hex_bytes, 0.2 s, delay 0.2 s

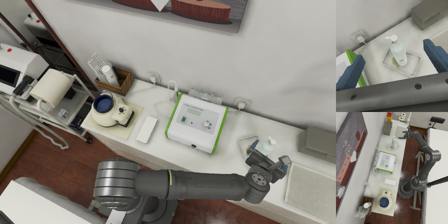R 331 761 193, 56 56 61, 73 0 -68, 110. Camera 1114, -8 89 45, 100 9 0

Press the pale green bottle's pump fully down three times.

800800800800800800003
